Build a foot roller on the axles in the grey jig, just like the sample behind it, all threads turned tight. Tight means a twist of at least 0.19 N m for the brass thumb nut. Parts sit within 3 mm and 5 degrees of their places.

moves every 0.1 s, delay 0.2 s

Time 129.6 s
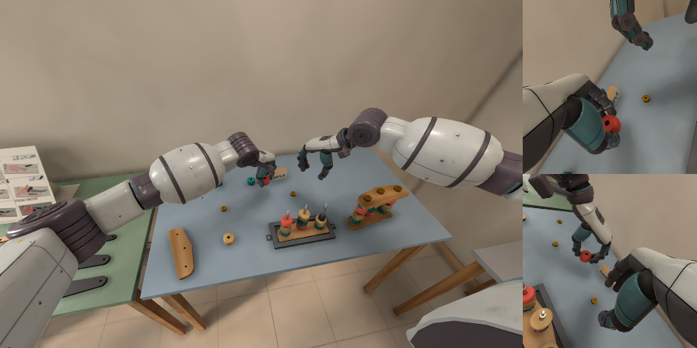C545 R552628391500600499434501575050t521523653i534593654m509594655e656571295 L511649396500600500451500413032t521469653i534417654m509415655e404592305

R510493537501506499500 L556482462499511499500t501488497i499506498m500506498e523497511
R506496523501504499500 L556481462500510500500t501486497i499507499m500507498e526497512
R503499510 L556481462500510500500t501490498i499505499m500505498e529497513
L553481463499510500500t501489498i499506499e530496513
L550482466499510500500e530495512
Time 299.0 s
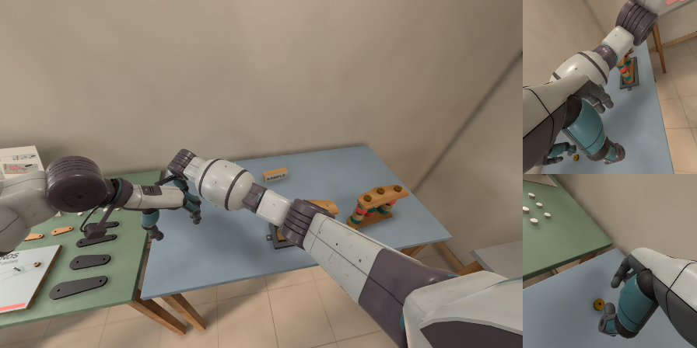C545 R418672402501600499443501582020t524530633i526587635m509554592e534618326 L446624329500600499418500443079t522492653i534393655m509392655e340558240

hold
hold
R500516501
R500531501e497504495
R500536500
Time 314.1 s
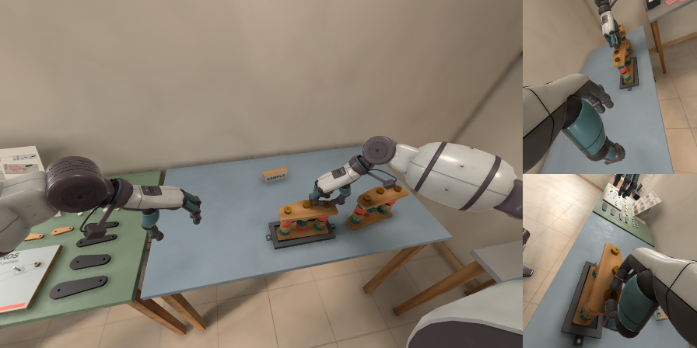C545 R561645362502600499401502511008t523538632i526577634m509555587e662574283 L446624329500600499418500443079t522492653i534393655m509392655e339558240

R500500498501531501500t502504498i500496498m500500496e508482489
R500500498501531501500t502503499i500497499m500500496e505497488
R500500498501531500500t502502499i500498499e503507488
R499501498501531500500m500501498
R499500498501533500500
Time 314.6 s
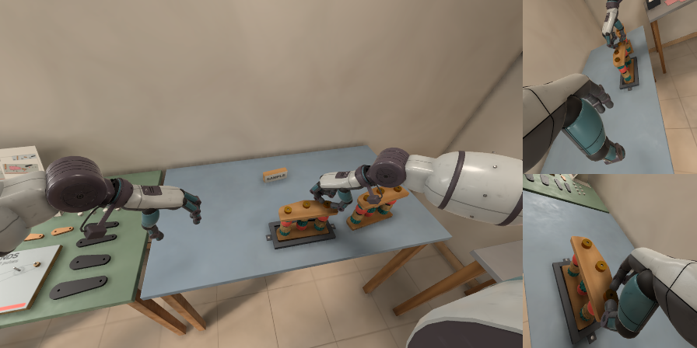C545 R562645362500600498424501565009t523537632i526577635m509555581e667563276 L446624329500600499418500443079t522492653i534393655m509392655e340558240

R499501498501538500500m500501500e491545490
R500500498501543499500t502503500i501496499
R500500498501547499500t502504499i501495498
R499500498501549499500t502505499i501494498m500500499
R498500498501540499500
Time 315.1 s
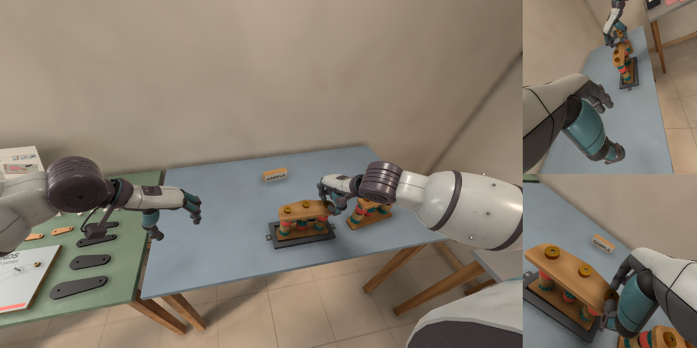C545 R562645361499600499479501598010t524537632i526578635m509556579e664580271 L446624329500600499418500443079t522492653i534393655m509392655e339559240

R498499499501520498500
R499500500500506498500
hold
Rt501504499i501495498
Rt500502499i500497499
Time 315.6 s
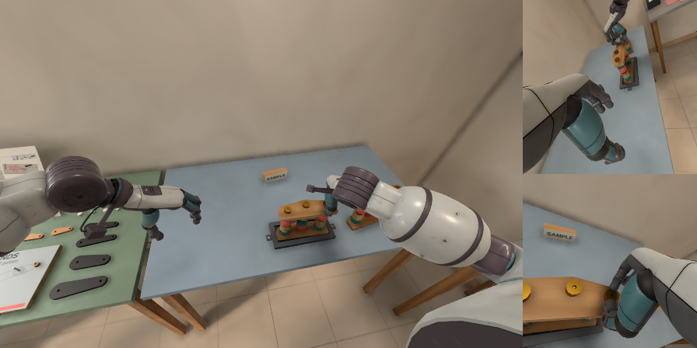C545 R562645361499600500532501595009t524537632i526578635m509556579e651605272 L446624329500600499418500443079t522492653i534393655m509392655e340558240

R499499500t499500500i500499500
R499498500500489500500t500499500i500501500
R500497501500469500500e532450494
R500496501501456500500t501499500i500501500
R500496501501454501500t501498500i500501500
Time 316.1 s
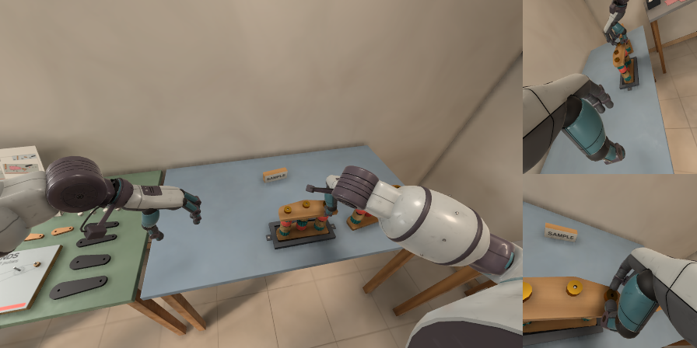C545 R562645361500600499526501596011t523536633i526579636m509556579e652603272 L446624329500600499418500443079t522492653i534393655m509392655e340558240

R499497501500455501500t500497500i499503500
R499498502499459502500t500498500i500502499
R499499502499465502500i500502499
R500499502500469502500m500499506
R501499502500469501500i500501500m500500507
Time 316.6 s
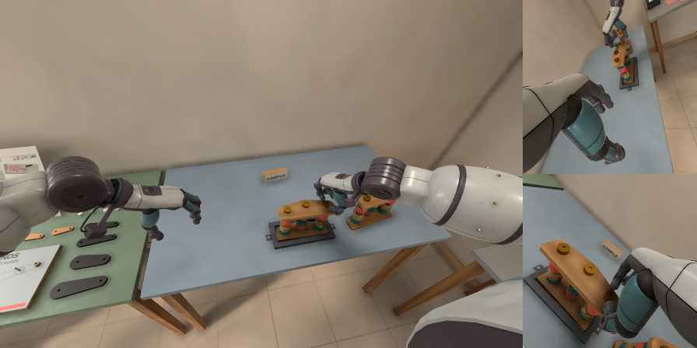C545 R562644361501600499449501586015t524533632i526582635m509556579e667569273 L446624329500600499418500443079t522492653i534393655m509392655e339558240

R501499502500469501500t500500501m500501509
R499500501499469501500m500500507
R499501501499469501500m500499506
R498500501499468501500m500499505
R498501500499462500500
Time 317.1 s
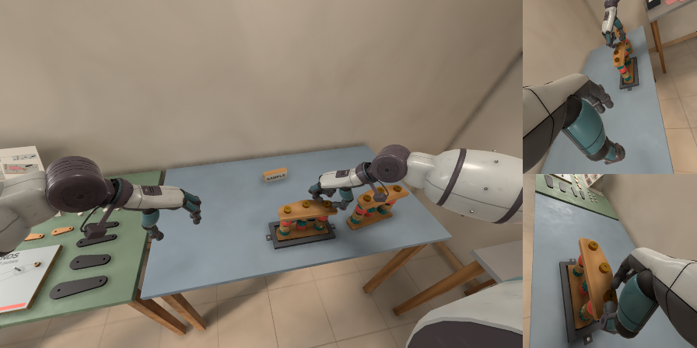C545 R562644362501600500411501545016t524533633i526583635m509556588e666566277 L446624329500600499418500443079t522492653i534393655m509392655e339558240

R498502499499455500500
R498503500499449500500t500504500i500497501
R498503500499445499500t500505500i500496501
R498503500499457499500i500495500
R498501501499480499500t501503498i501497498m500500499
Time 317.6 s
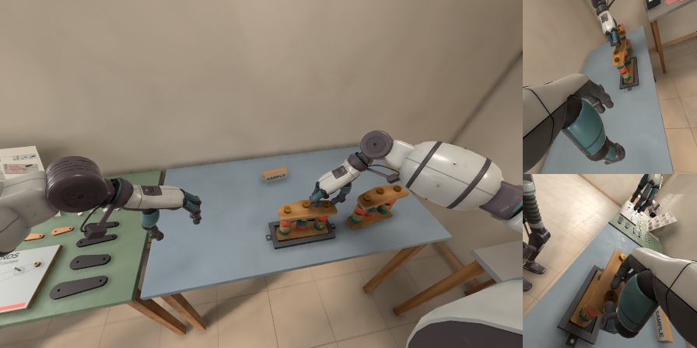C545 R561645362499600500404499472014t524534633i526583635m509555593e655586287 L446624329500600499418500443079t522492653i534393655m509392655e339558240

R500501500499510498500t501509496i502492496m500499496
R501501499499537498500t501514493i502488493
R502500499500550499500t501513494i502489495m500500496
R502500499501552500500t502513495i502489496m500500496e536459464
R502500500501548501500t502512496i502490496m500500496
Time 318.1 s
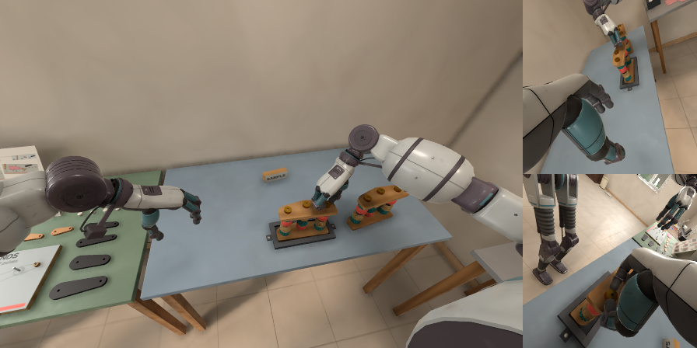C545 R561646362501600499409500459008t524538632i527578634m509554590e651589291 L446624329500600499418500443079t522492653i534393655m509392655e340558240

R501500500501540501500t502510496m500500496
R501500499501534501500t502509497i501492497m500500496
R501500499501531501500t502507497i501493497m500500496
R501500499501530501500t501506498i500494498m500500496
R501500499501530501500t501505498i500495498
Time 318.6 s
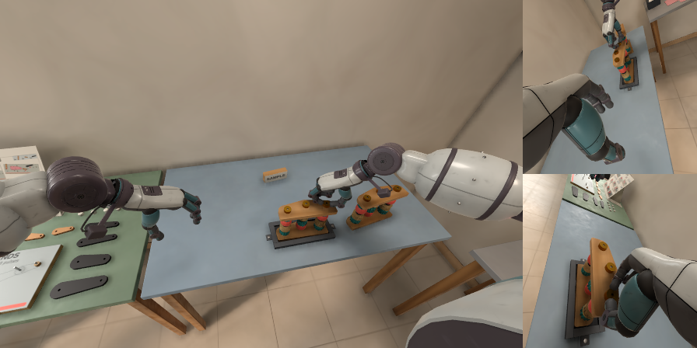C545 R561646362501600499407501537008t524538633i527578634m509554584e665571278 L446624329500600499418500443079t522492653i534393655m509392655e340559240

R500501499501530500500i500496498m500501498
R500501499500530500500t501504499
R500501499500533500500i501496499m500502499
R501500499501538500500m500501499
R501500499501543499500t502505498
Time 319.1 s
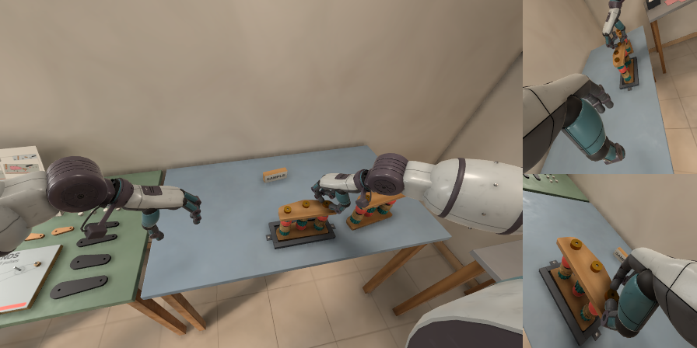C545 R562646362500600499440501580008t523538633i526579634m509555579e667566275 L446624329500600499418500443079t522492653i534393655m509392655e340559240

R501501499501546499500t502506498i501494498
R501500499501549499500
R500500499501540499500t500503499i500497499
R500499500500521498500t499500500i500501500
R500498500500495498500
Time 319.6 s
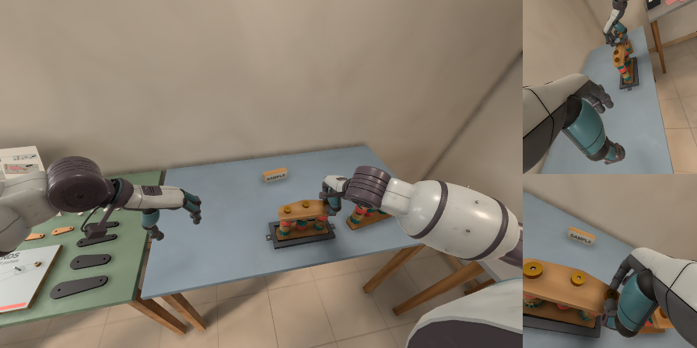C545 R562646361498600499514501599009t524538633i527579635m509556579e657595272 L446624329500600499418500443079t522492653i534393655m509392655e340559240

R501497501500470499500t500499500i500501500
R501496501500456500500i500501500
R501496501501455500500t500498500i500501500e534422500
R499498502500457501500t500497500i500503500
R498499502499460502500m500499503
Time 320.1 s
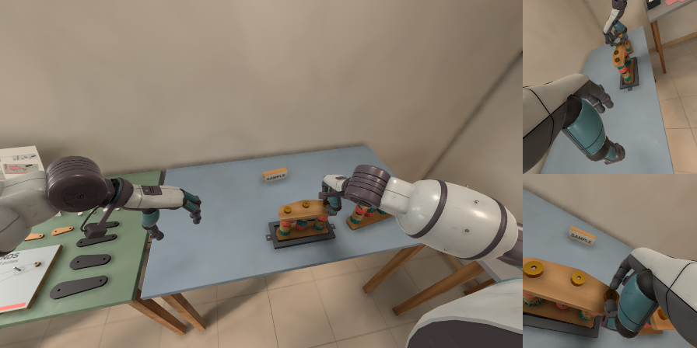C545 R562645362501600499495501600011t524537633i526581635m509556579e660588272 L446624329500600499418500443079t522492653i534393655m509392655e339558240

R499498503500465502500
R500499501500469502500i499500500m500499507
R500499501500470501500m500500507
R500499501500470501500m500499509
R500500501499470501500t501499500m500500507
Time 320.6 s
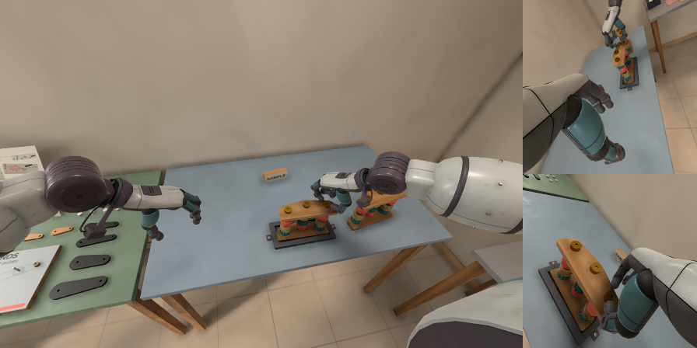C545 R562644361501600500432501573015t523534633i526583635m509555582e668563275 L446624329500600499418500443079t522492653i534393655m509392655e340558240

R499500502499469501500
R498500501499468501500
R498501500499463500500
R498502500499456500500m500500501
R498502500499450500500t500503500i501497500
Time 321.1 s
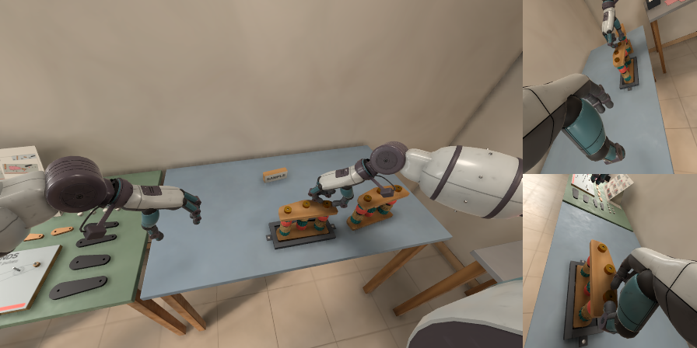C545 R561644362500600500403500525015t524533633i526583635m509554592e664570279 L446624329500600499418500443079t522492653i534393655m509392655e340558240

R497503500499446499500t500504500i501495500
R497503500499454499500
R498502500499475499500t500501500i500499500
R500501500499503499500t500506498i500495497m500500497
R502502499499532499500t501512495i502489494m500499496
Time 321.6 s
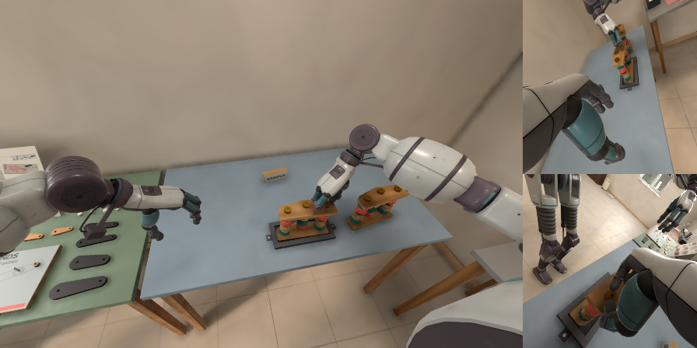C545 R561645361499600500418499443010t525536633i526579635m509554593e649591294 L446624329500600499418500443079t522492653i534393655m509392655e340558240

R503501499499549499500t501514494i502487494
R502500499500552500500t502513495m500500496
R502500500501549500500t502511496i502489496m500500496
R501500500501541501500t502510496i502490496m500500496e525455478
R501501499501534501500t502508497i502491497m500500496
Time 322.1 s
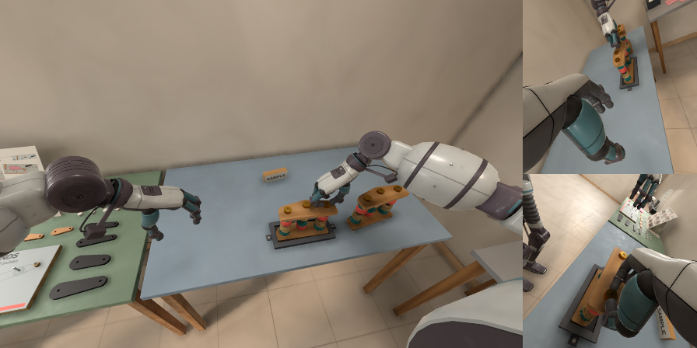C545 R561645362501600499400501493007t524538632i526578634m509554589e658583284 L446623329500600499418500443079t522492653i534393655m509392655e339558240

R501501499501532501500t502507497i501493497m500500496
R501501499501531501500t501505498i500494498m500500496e509478490
R500501498501530501500t501504499i500495499m500500496e506492489
R500501498501530500500i501496499m500501497e503505489
R500501499501531500500t501503499
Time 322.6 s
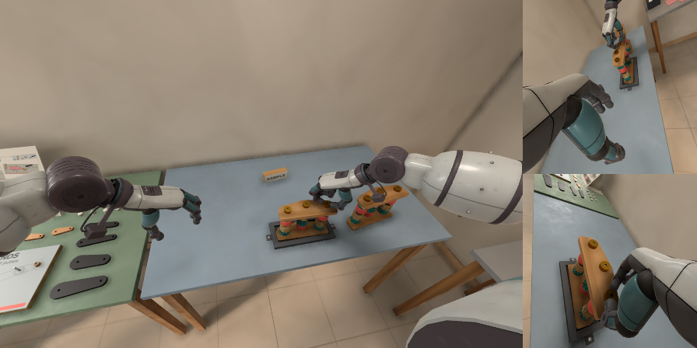C545 R562646362500600499417501555008t524538632i526578635m509554582e666566277 L446624329500600499418500443079t522492653i534393655m509392655e340559240

R500501499501534500500i501497498m500502499
R500501499501539500500i500497499e490549487
R501500499501543499500t502503499
R501500499501548499500t502504499i500496499
R500501499500551499500
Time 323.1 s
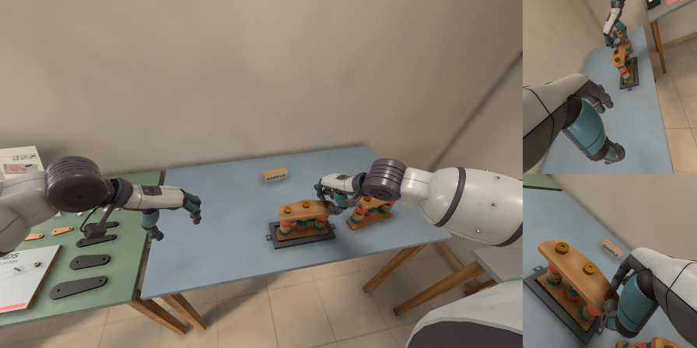C545 R562645362499600499463501593009t523537632i527578635m509556579e665576271 L446624329500600499418500443079t522492653i534393655m509392655e340558240

R499501498500540499500t501505499i501495498
R499500499500519498500
R500500500500505498500
R500500500
hold
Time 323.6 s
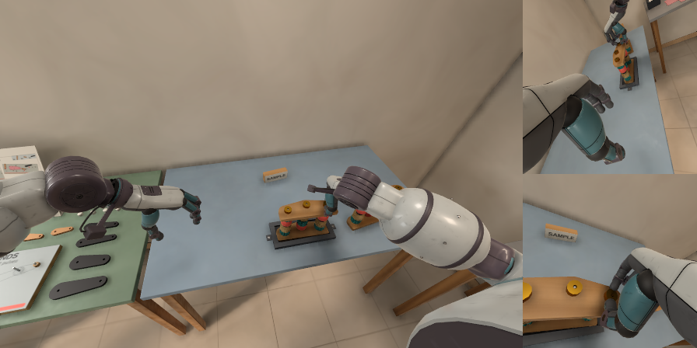C545 R562645361498600499531501595009t524538632i526578635m509556579e650608271 L446624329500600499418500443079t522492653i534393655m509392655e340558240

Rt500502499i500498499
R500500500t500499500i500499500
R500499500500487499500i500501500
R500497501500466500500t500499500e536446493
R500496501500453500500t500499500i500501500
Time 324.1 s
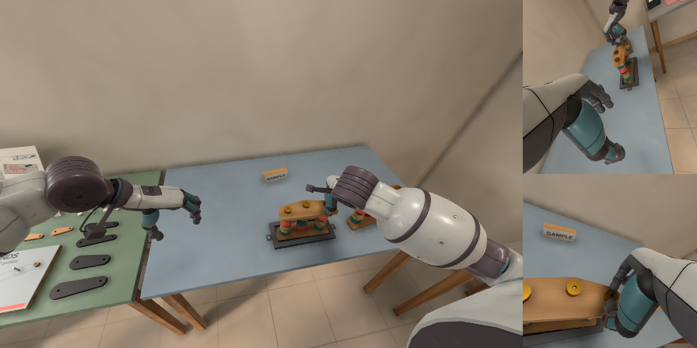C545 R562645361499600500532501595010t524537633i526578635m509556579e649608271 L446624329500600499418500443079t522492653i534393655m509392655e340558240

R500496501500452501500t500498500i500501500
R499498501500454502500t500498500i500503500
R499498502500459502500
R499499503500466502500i500502499
R500499502500469502500m500499504
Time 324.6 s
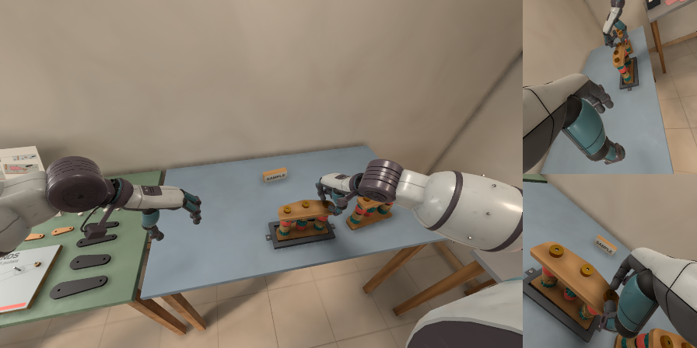C545 R562644361502600499459501591014t524535633i526581635m509556579e665576272 L446624329500600499418500443079t522492653i534393655m509392655e339559240

R500499501500470502500i499501500m500498508
R500499502499469501500m500498509
R500500502499469501500m500499509
R499500501499469501500m500500506
R498500500500466500500m500501504
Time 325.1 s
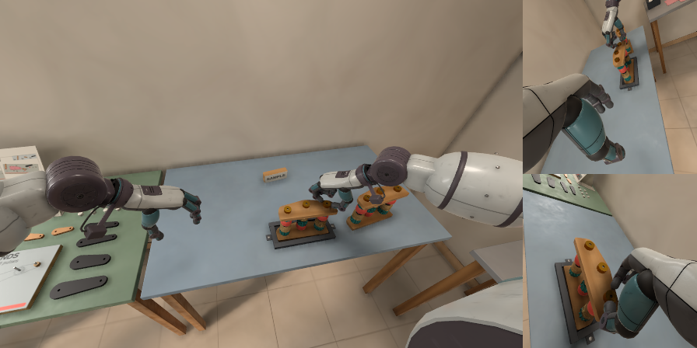C545 R562644362501600500415501552014t524534633i526583635m509554586e666566276 L446624329500600499418500443079t522492653i534393655m509392655e340558240

R498501500500459500500
R498502500499453500500t500501500i500499500m500500501
R498503500499448499500t500504500i500496500
R497504500499447499500
R498502501499464499500t500500501i500499500
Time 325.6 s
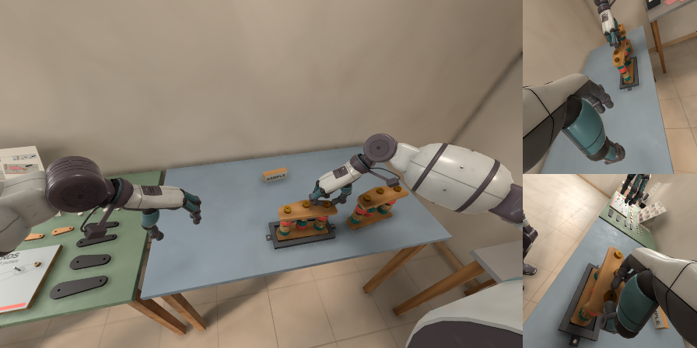C545 R561644362500600501401500485015t524534633i526583635m509555592e657584285 L446624329500600499418500443079t522492653i534393655m509392655e339558240

R499501501499488499500t501505498i501495498m500500498
R501501499499518498500t501512495i502489495m500499496
R502501499499543499500t501513495
R502500499500552500500i502490496m500500496
R502500500500551501500t502513496i502489496m500500496
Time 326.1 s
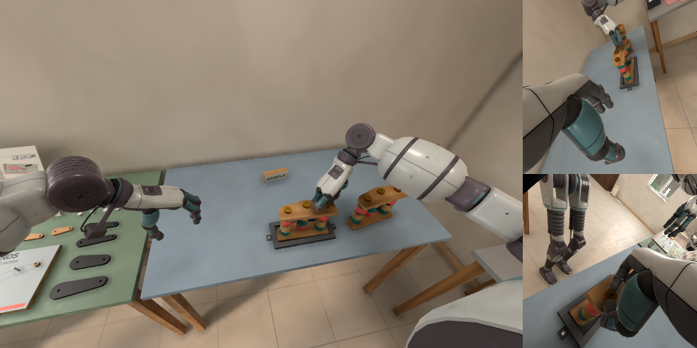C545 R561646362500600500415500448009t524537632i526578634m509554591e649592293 L446624329500600499418500443079t522492653i534393655m509392655e340558240

R501500500501545501500t503513495m500500496
R501501500501538501500t503511496i502489496m500500496
R501501499501534501500t502509496i501491496m500500496
R501501499501532501500t502507497i501493497m500500496
R500501499501531501500t502506498i501494498m500500497
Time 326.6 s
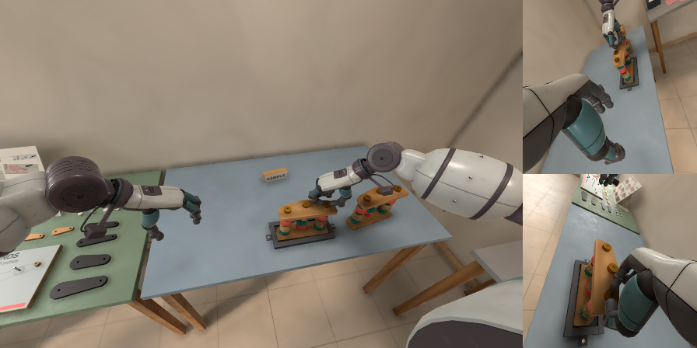C545 R561646362501600499405501530007t523539633i527578634m509554584e663575278 L446624329500600499418500443079t522492653i534393655m509392655e340558240

R500501499501531500500i501495498m500501497
R500501498501531500500t502506498
R500501499501531500500m500502499
R500501499501536500500t501505498m500501499
R500500499501542500500
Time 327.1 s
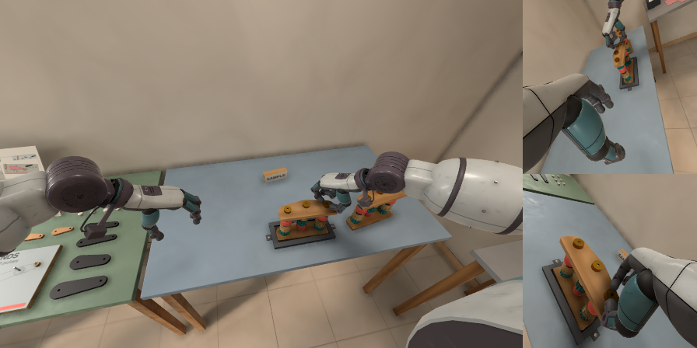C545 R562646362500600499436501577008t524538633i527579634m509555579e667567274 L446624329500600499418500443079t522492653i534393655m509392655e340558240

R500500499501546499500
R500501499501549499500t502506498
R500500499501546499500t501505499i500496499
R499499499500529498500t500501500i500499500
R499499500500506498500t499500500i500501500e492508506
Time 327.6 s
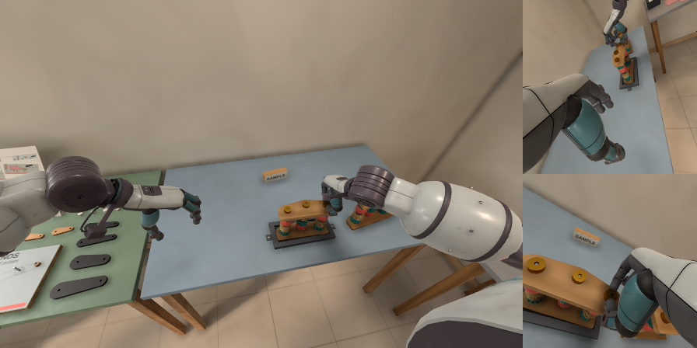C545 R562646361498600499507501600009t524538632i526579634m509556578e657596270 L446624329500600499418500443079t522492653i534393655m509392655e339558240

R500498501500479498500t500499500
R501497501500459499500i500501499
R501497501500453500500t501499500i500501500
R500497501500455501500t500498500i500502500
R498498502500458502500i500502500
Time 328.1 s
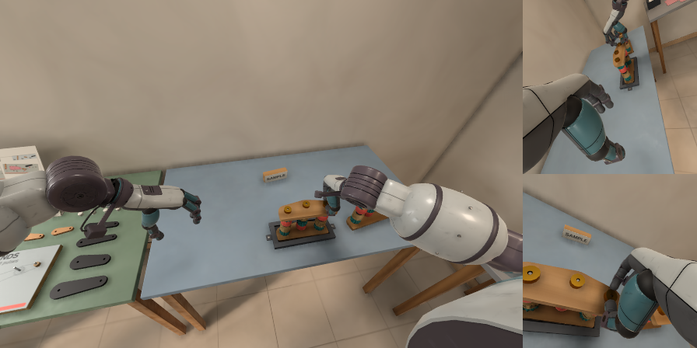C545 R562645361501600499501501600011t523537633i526580634m509556578e658594271 L446624329500600499418500443079t522492653i534393655m509392655e340558240

R498498502500463502500i500502500
R499498502499467502500t500499500m500499505
R500499501499469502500t500499500m500498509
R500500502500469501500m500498509
R500500501500469501500m500500508
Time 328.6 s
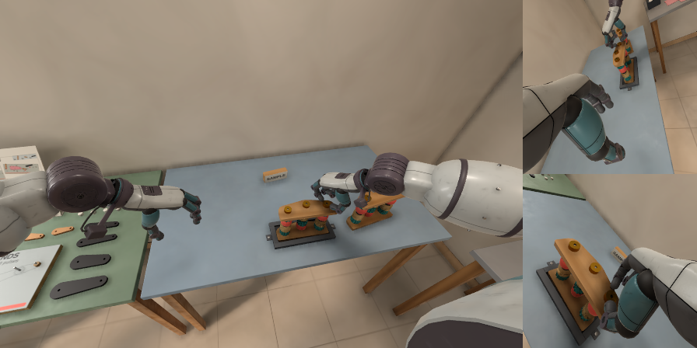C545 R562644362501600499434501575014t524535633i526583634m509555579e667566274 L446624329500600499418500443079t522492653i534393655m509392655e340558240

R499500501499469501500m499501506
R498499501499469501500
R498500500499464500500t501499501
R498501500499457500500m500500501
R498502500499452500500t501502501i500499501
